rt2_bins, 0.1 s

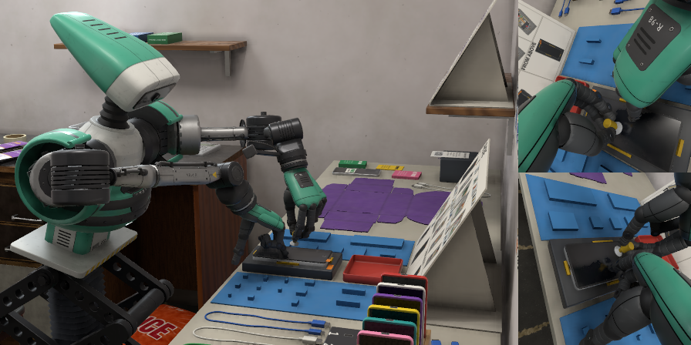R 465 -62 41, -8 2 -100, 71 71 -5, 73, tips 15 -12 123, 15 108 123, 6 43 74, -10 40 66, -21 39 60. L 527 3 77, -15 14 -98, -72 66 21, 4, tips 16 -38 124, 25 -59 125, 7 -54 124, -10 -43 56, -22 -42 51. Base. Camera 907 -1483 614, -29 92 -25, 96 29 -2

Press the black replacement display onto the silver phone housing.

0 126 125 132 128 128 128 59 128 128 128 128 128 128 128 128 128 128 128 128 128 128 128 128 128 128 128 128 128 255 128 128 128 128 128 128 128 128 128 128 128 128 128 128 128 128 128 128
